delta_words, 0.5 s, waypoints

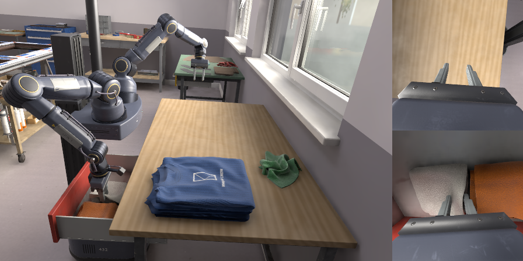R -336 731 914, 0 99 15, -1 15 -99, 30. L 43 410 1724, 0 91 -42, -100 0 1, 43. Base. Camera 1421, 3 41 91, 100 -7 0

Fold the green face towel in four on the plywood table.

R right 1 up 19 near 7 tipnear 4 open 8 L right 0 tipaway 0 B500500500
